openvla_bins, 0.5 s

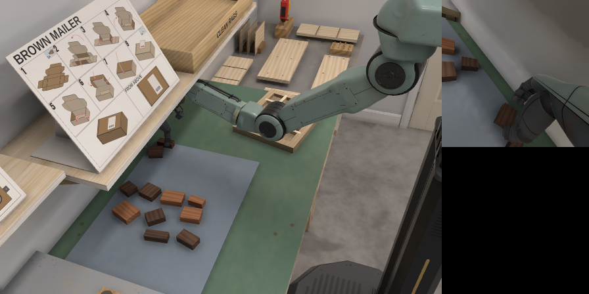R -240 -16 1581, 4 77 64, -100 3 2, 61, tips 19 17 149, 31 96 150, 8 96 150, -14 48 80. Base. Camera 1050, -3 -77 -64

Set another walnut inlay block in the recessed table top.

126 135 131 128 128 128 135 128 128 128 128 128 128 128 128 128 128 128 128 128 128 128
